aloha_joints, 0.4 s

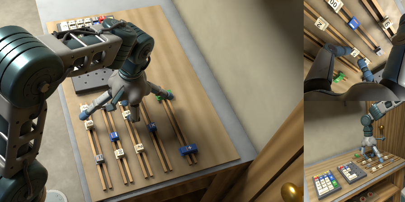R joints 15 -58 12 112 -1 56 -60, 475 195 57, 0 1 -100, -23 97 1, 30, tips 0 -24 157, 124 0 138, 0 25 157, -124 0 138. Torso joints 530. Camera 406 -337 865, 14 56 -82, 99 -10 10
[0.263, -1.011, 0.213, 1.954, -0.009, 0.970, -1.053, 0.19, 0.000, -0.024, 0.157, 0.124, 0.000, 0.138, 0.000, 0.025, 0.157, -0.124, 0.000, 0.138, 0.530]

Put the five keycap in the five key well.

[0.261, -1.016, 0.242, 1.974, 0.005, 0.926, -1.056, 0.10, 0.000, -0.017, 0.157, 0.124, 0.000, 0.138, 0.000, 0.017, 0.157, -0.124, 0.000, 0.138, 0.530]
